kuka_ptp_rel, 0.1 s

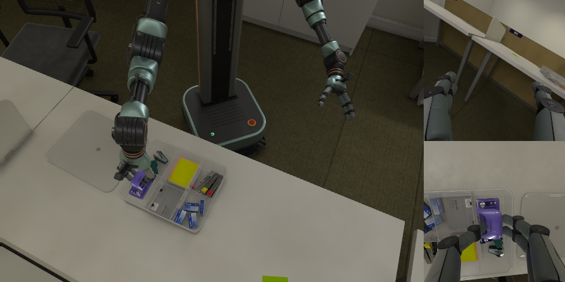R joints 47 29 51 13 -98 115, 597 -526 862, 1 -12 -99, -69 -72 8, 23, tips 0 -20 145, 12 20 146, -12 20 147. L joints -15 19 83 130 -32 -2, 511 255 757, 88 -46 -14, -36 -83 43, 126, tips 0 75 145, 12 -74 147, -12 -74 147. Torso joints 684. Camera 1078 -468 1756, -50 19 -85, 34 94 1

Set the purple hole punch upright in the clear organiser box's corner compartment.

R: PTP_REL {A1 -0.03, A2 -0.35, A3 -1.77, A4 -0.27, A5 1.81, A6 -0.17}
R: GRIP(8.2)
